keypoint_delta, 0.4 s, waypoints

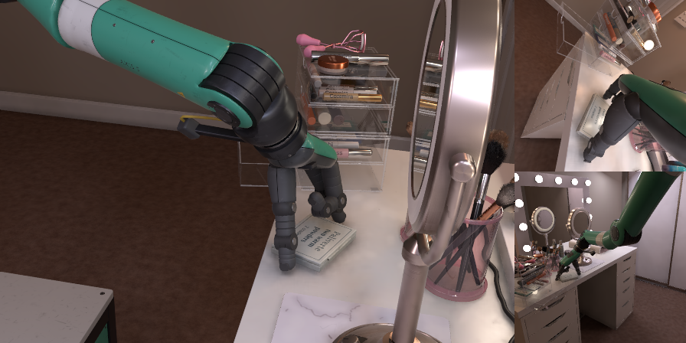R 98 450 726, 22 97 -14, 56 0 83, 85, tips 21 -14 152, 22 129 153, 8 54 93. Camera 469, 2 45 90, 100 -5 0

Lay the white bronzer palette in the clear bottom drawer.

R500500500512500518488500482t500517501i500491502m500500500
